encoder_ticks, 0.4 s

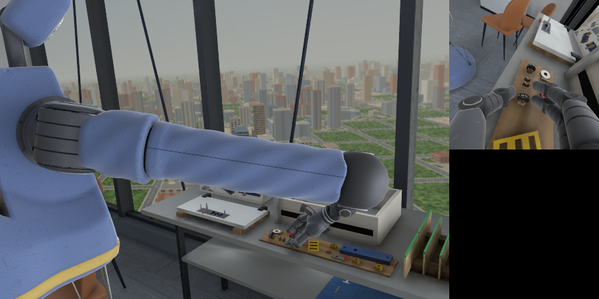R joints 74 47 -96 80 -46 37 100, 811 -192 40, -10 76 -64, 89 35 28, 30, tips 0 -27 177, 15 25 178, -15 26 178. Torso joints 742. Base. Camera -163 -959 684, 64 73 -23, 74 -67 -8
2886,2584,952,2964,1525,2467,3187,30,0,-27,177,15,25,178,-15,26,178,742,0,0,2048

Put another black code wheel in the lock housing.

2883,2583,952,2962,1526,2465,3186,29,0,-27,177,15,25,178,-15,26,178,742,0,0,2048
